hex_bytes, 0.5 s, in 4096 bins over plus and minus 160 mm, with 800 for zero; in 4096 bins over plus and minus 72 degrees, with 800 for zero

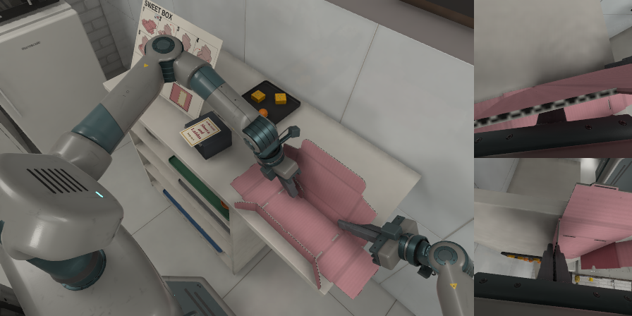R 293 779 352, -56 57 60, -73 -1 -68, 2. L 165 794 459, 43 90 -11, 57 -36 -74, 0. Camera 819, 0 80 59, 100 0 0

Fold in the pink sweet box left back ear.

800800800800800800FFF6408087317F275B7BBFFF
